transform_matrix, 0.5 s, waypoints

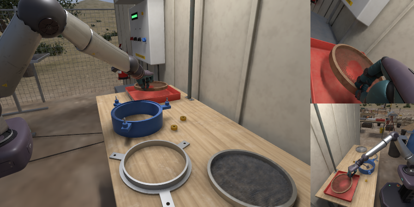R 694 112 878, 27 20 -94, 76 55 34, 0, tips 15 40 122, 24 53 126, 6 54 126, -10 43 56, -22 42 51. Base. Camera 243 -674 1162, 50 77 -39, 83 -56 -4
matrix: -0.587 0.762 0.272 0.694 0.810 0.551 0.201 0.112 0.003 0.339 -0.941 0.878; gripper: 0.000; thumb: 0.015 0.040 0.122; index: 0.024 0.053 0.126; middle: 0.006 0.054 0.126; ring: -0.010 0.043 0.056; little: -0.022 0.042 0.051
base: 0.000 0.000 0.000

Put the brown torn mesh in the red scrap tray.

matrix: -0.587 0.753 0.297 0.695 0.809 0.548 0.212 0.110 -0.004 0.365 -0.931 0.855; thumb: 0.024 0.081 0.096; index: 0.016 0.024 0.108; middle: 0.004 0.027 0.105; little: -0.021 0.042 0.050
